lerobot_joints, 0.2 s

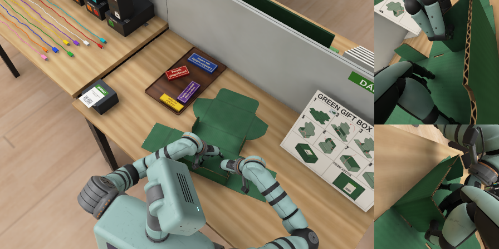R joints 56 46 -45 113 93 -77 -10, 468 -56 50, 25 1 -97, -4 100 0, 0, tips 14 28 89, 17 40 89, 5 40 54. L joints 41 16 -26 108 62 -104 37, 496 28 11, 0 0 -100, -73 69 1, 60, tips 13 10 102, 13 -89 104, 5 -37 62. Torso joints 188. Base. Camera -116 -202 1356, 45 26 -85, 48 -88 -1
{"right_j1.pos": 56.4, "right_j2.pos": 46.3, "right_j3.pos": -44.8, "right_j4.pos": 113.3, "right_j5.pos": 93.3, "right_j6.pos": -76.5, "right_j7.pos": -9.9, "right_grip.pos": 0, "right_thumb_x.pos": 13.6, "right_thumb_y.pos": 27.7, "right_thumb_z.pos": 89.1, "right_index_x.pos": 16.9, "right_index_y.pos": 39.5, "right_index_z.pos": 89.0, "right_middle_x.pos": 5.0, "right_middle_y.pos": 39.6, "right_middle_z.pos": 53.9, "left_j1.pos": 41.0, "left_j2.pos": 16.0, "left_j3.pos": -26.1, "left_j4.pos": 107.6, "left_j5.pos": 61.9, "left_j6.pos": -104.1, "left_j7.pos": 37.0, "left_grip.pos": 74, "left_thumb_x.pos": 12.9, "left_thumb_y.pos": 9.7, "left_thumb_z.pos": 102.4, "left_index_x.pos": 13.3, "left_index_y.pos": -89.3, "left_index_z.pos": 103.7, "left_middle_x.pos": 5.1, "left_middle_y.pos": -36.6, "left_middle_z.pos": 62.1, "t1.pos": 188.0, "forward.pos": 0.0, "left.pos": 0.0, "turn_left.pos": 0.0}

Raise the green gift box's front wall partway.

{"right_j1.pos": 55.0, "right_j2.pos": 47.5, "right_j3.pos": -43.9, "right_j4.pos": 116.1, "right_j5.pos": 92.6, "right_j6.pos": -75.5, "right_j7.pos": -9.5, "right_grip.pos": 0, "right_thumb_x.pos": 15.0, "right_thumb_y.pos": 38.6, "right_thumb_z.pos": 83.3, "right_index_x.pos": 19.6, "right_index_y.pos": 26.5, "right_index_z.pos": 77.4, "right_middle_x.pos": 5.2, "right_middle_y.pos": 38.7, "right_middle_z.pos": 54.2, "left_j1.pos": 40.1, "left_j2.pos": 16.0, "left_j3.pos": -26.4, "left_j4.pos": 107.5, "left_j5.pos": 60.6, "left_j6.pos": -102.5, "left_j7.pos": 36.1, "left_grip.pos": 56, "left_thumb_x.pos": 16.2, "left_thumb_y.pos": 4.3, "left_thumb_z.pos": 103.6, "left_index_x.pos": 14.1, "left_index_y.pos": -86.8, "left_index_z.pos": 104.9, "left_middle_x.pos": 5.2, "left_middle_y.pos": -36.6, "left_middle_z.pos": 62.4, "t1.pos": 187.1, "forward.pos": -0.1, "left.pos": -0.1, "turn_left.pos": 0.0}
